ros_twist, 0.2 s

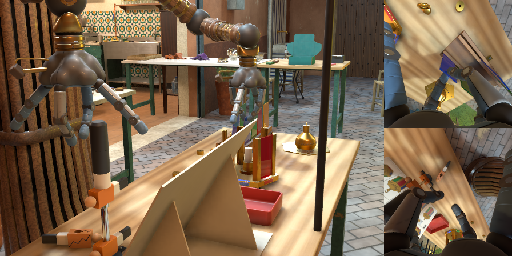R 416 -427 238, 0 0 -100, -25 97 0, 35, tips 0 -27 179, 146 0 157, 0 27 179, -146 0 158. L 543 321 132, 0 0 -100, -100 -1 0, 0, tips 0 10 179, 145 0 158, 0 -9 179, -145 0 159. Base. Camera 1033 -1124 474, -43 87 -24, 90 44 -2

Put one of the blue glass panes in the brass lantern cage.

right_twist: {linear: {x: 0.000, y: 0.000, z: 0.000}, angular: {x: 0.00, y: 0.00, z: 0.00}}
right_gripper: {position: 0.034}
right_thumb: {thumb_x: 0.000, thumb_y: 0.000, thumb_z: 0.000}
right_index: {index_x: 0.000, index_y: 0.000, index_z: 0.000}
right_middle: {middle_x: 0.000, middle_y: 0.000, middle_z: 0.000}
right_ring: {ring_x: 0.000, ring_y: 0.000, ring_z: 0.000}
left_twist: {linear: {x: 0.005, y: -0.009, z: 0.150}, angular: {x: 0.00, y: 0.01, z: -0.09}}
left_gripper: {position: 0.000}
left_thumb: {thumb_x: 0.000, thumb_y: -0.051, thumb_z: -0.045}
left_index: {index_x: -0.028, index_y: 0.000, index_z: 0.023}
left_middle: {middle_x: 0.000, middle_y: 0.068, middle_z: -0.067}
left_ring: {ring_x: 0.027, ring_y: 0.000, ring_z: 0.021}
cmd_vel: {linear: {x: 0.000, y: 0.000}, angular: {z: 0.00}}
